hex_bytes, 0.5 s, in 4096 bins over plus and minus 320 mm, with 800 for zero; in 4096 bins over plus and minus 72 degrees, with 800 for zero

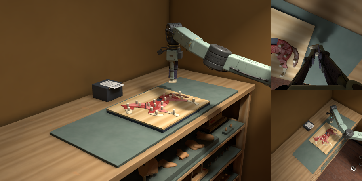R 193 517 1642, 0 100 0, 33 -1 94, 9. Base. Camera 617, 0 34 94, 100 0 0

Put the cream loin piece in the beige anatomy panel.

8904998098017F93E0FEE800800800
